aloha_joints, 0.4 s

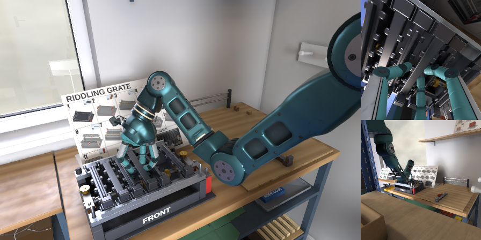R joints -39 28 101 41 -107 129, 377 337 116, -1 3 -100, 34 -94 -3, 25, tips 0 -31 152, 14 8 149, -14 8 149. Torso joints 657. Base. Camera -205 324 562, 87 -15 -46, -18 -98 -1
[-0.686, 0.490, 1.759, 0.717, -1.872, 2.259, 0.17, 0.000, -0.031, 0.152, 0.014, 0.008, 0.149, -0.014, 0.008, 0.149, 0.657, 0.000, 0.000, 0.000]

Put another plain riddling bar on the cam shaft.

[-0.687, 0.491, 1.757, 0.717, -1.872, 2.262, 0.21, 0.000, -0.034, 0.152, 0.017, 0.010, 0.149, -0.018, 0.010, 0.149, 0.657, 0.000, 0.000, 0.000]
